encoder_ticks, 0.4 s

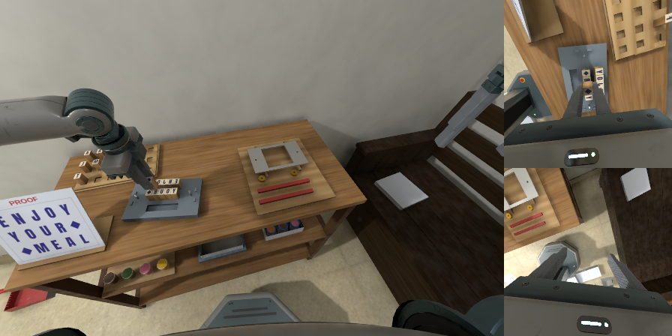R joints 123 82 -89 121 -68 115 -119, 388 -473 326, 0 0 -100, -30 -96 0, 102. L joints 99 58 -102 129 85 -83 -17, 496 288 119, 10 1 -99, 99 5 10, 23. Torso joints 664. Base. Camera 131 -6 585, 65 -4 -76, -6 -100 0
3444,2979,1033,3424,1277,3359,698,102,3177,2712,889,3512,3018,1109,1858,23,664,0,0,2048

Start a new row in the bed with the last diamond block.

3444,2979,1033,3424,1277,3358,698,102,3126,2671,878,3601,2938,1129,1972,15,664,0,0,2048
